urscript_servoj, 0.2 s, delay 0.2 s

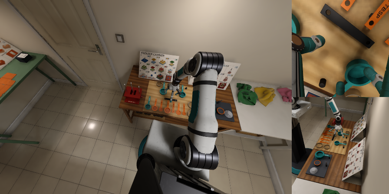R joints -12 55 96 0 28 -66, 589 116 82, 0 0 -100, 19 98 0, 91, tips 0 -54 146, 113 -37 129, 32 43 147, -31 43 147, -113 -37 129. Torso joints 886. Base. Camera 5 208 963, 45 14 -88, 31 -95 0
servoj([-0.2150, 0.9663, 1.6800, -0.0067, 0.4935, -1.1589])
rq_move(108)
set_thumb([0.000, -0.054, 0.146])
set_index([0.113, -0.037, 0.129])
set_middle([0.032, 0.043, 0.147])
set_ring([-0.031, 0.043, 0.147])
set_little([-0.113, -0.037, 0.129])
set_torso([0.886])
set_base([0.000, 0.000, 0.0000])

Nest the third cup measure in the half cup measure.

servoj([-0.3339, 1.0379, 1.5502, 0.0012, 0.5502, -0.9980])
set_thumb([0.000, -0.053, 0.146])
set_middle([0.032, 0.044, 0.147])
set_ring([-0.032, 0.043, 0.147])
set_little([-0.112, -0.037, 0.130])
